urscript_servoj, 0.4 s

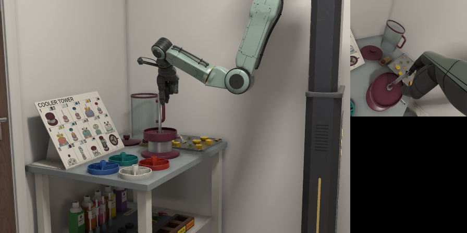R joints 1 11 106 -38 -106 70, 560 -123 247, 4 1 -100, 9 -100 0, 23, tips 19 27 148, 20 86 150, 8 52 88, -13 49 79. Torso joints 832. Camera -238 1842 548, 35 -92 -17, -93 -36 -1
servoj([0.0094, 0.2002, 1.8413, -0.6649, -1.8528, 1.2302])
rq_move(204)
set_thumb([0.019, 0.027, 0.148])
set_index([0.020, 0.086, 0.150])
set_middle([0.008, 0.052, 0.088])
set_ring([-0.013, 0.049, 0.079])
set_torso([0.832])

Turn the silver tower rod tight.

servoj([0.0881, -0.0054, 1.8883, -0.5174, -1.4399, 1.2138])
set_thumb([0.019, 0.028, 0.148])
set_index([0.020, 0.085, 0.149])
set_middle([0.008, 0.052, 0.089])
set_ring([-0.013, 0.048, 0.080])
